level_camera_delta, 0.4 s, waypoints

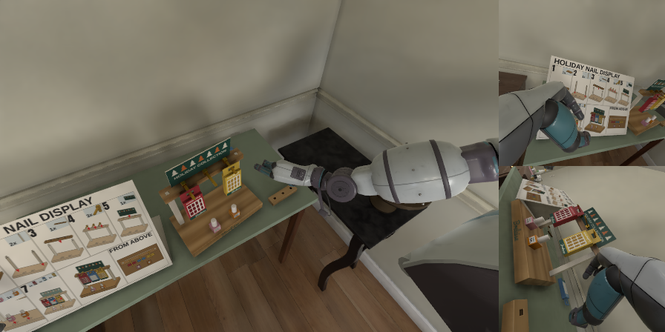R 70 610 493, -42 64 64, -85 -52 -3, 49, tips 21 10 153, 21 106 154, 9 54 93. L -500 548 13, 66 65 39, 50 0 -86, 15, tips 22 -33 153, 23 -84 155, 9 -54 93. Base. Camera 1511, 0 76 65, 100 0 0

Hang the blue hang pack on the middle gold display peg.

R472496575458516524499t500500500m500500500 L500500500500500500499t499500500i500501499m499500500 B500500500
